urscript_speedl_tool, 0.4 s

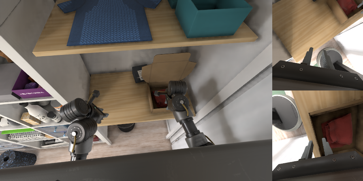R 194 725 344, -1 100 4, -9 -4 99, 31. L -170 634 257, 28 91 32, 76 0 -65, 32. Base. Head -6 57. Camera 823, 0 85 53, 100 0 0

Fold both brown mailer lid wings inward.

speedl(in_tool([0.001, -0.006, 0.074, 0.08, 0.01, 0.01]), a=5) # right
rq_move(183) # right
speedl(in_tool([0.000, 0.000, 0.000, 0.00, 0.00, 0.00]), a=5) # left
rq_move(182) # left
set_base([0.000, 0.000, 0.000])
set_head([0.00, 0.00])
